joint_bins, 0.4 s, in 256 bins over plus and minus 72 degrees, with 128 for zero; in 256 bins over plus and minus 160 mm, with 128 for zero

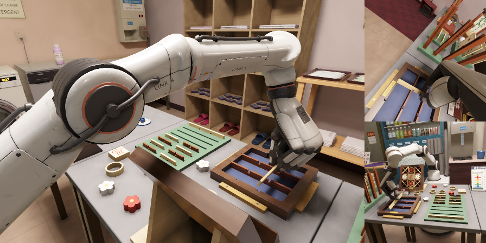R joints 9 49 43 -53 107 52, 768 -159 67, 0 31 -95, -8 -95 -31, 0, tips 22 53 177, 23 76 178, 9 65 89, -15 61 80, -31 60 72. Torso joints 303. Base. Camera 237 -324 416, 64 65 -40, 71 -71 -2

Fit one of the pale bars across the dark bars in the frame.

128 128 130 129 126 130 0 128 128 128 128 128 128 128 128 128 128 128 128 128 128 128 128 128 128 128
